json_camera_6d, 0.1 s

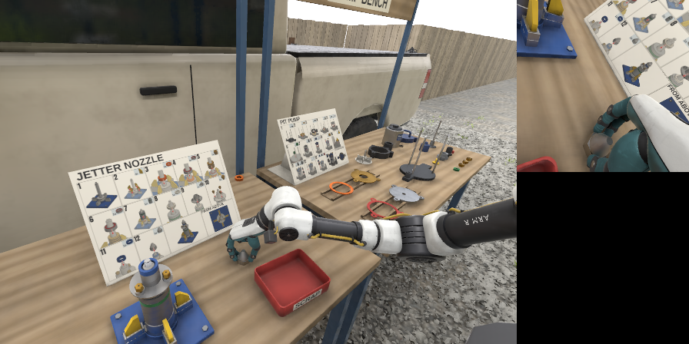R -45 244 728, -5 88 47, -97 -15 18, 27, tips 15 24 124, 24 67 126, 6 65 126, -11 43 56, -22 42 50. Base. Camera 1377, 5 -88 -47
{"arm": {"position": [-0.045, 0.244, 0.728], "rotation": [-0.230, 0.443, -0.866, -0.972, -0.149, 0.182], "gripper": 0.027, "thumb": [0.015, 0.024, 0.124], "index": [0.024, 0.067, 0.126], "middle": [0.006, 0.065, 0.126], "ring": [-0.011, 0.043, 0.056], "little": [-0.022, 0.042, 0.050]}, "base": [0.000, 0.000, 0.000]}

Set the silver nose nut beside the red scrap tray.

{"arm": {"position": [-0.045, 0.242, 0.728], "rotation": [-0.231, 0.444, -0.866, -0.972, -0.149, 0.182], "gripper": 0.028, "thumb": [0.015, 0.022, 0.124], "index": [0.024, 0.069, 0.126], "middle": [0.006, 0.067, 0.126], "ring": [-0.011, 0.043, 0.055], "little": [-0.022, 0.042, 0.050]}, "base": [0.000, 0.000, 0.000]}
